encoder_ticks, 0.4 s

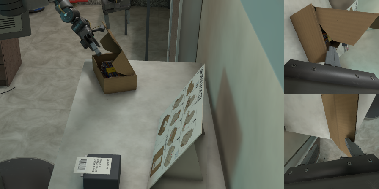R joints 101 4 -104 92 -69 2 93, 533 4 263, 15 12 -98, -99 6 -14, 79. L joints 55 41 -108 86 8 31 -71, 469 94 89, 9 -96 -26, -50 -26 82, 0. Torso joints 825. Base. Camera -102 -1604 1010, 36 76 -54, 91 -41 3
3193,2090,861,3100,1266,2067,3101,79,2668,2510,817,3029,2142,2403,1235,0,825,0,0,2048

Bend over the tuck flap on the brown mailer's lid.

3162,2040,861,3102,1271,2029,3154,80,2667,2507,816,3023,2139,2400,1235,0,825,0,0,2048
